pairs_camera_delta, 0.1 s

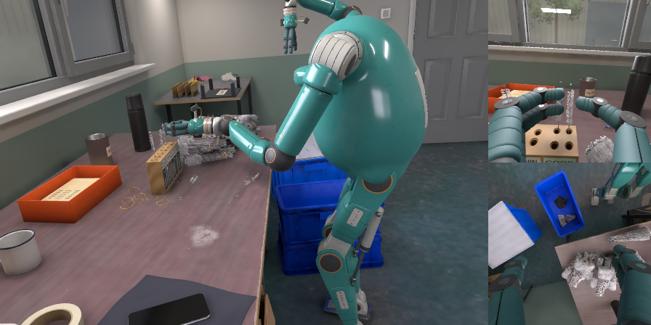R 219 -522 1726, 8 93 35, -32 36 -88, 126, tips 0 -75 146, 12 74 147, -12 74 147. L -289 -133 1396, -99 0 11, 10 -35 93, 14, tips 0 17 129, 12 -15 131, -12 -15 131. Base. Camera 1273, -8 -93 -35

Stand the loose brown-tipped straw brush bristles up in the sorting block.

R: position x=+0 y=+0 z=+0 | L: position x=+0 y=+0 z=+0 grip=+2 thumb thumb_x=+0 thumb_y=+1 thumb_z=+0 index index_x=+0 index_y=-2 index_z=+0 middle middle_x=+0 middle_y=-2 middle_z=+0 | base forward=+0 left=+0 turn_left=+0.0
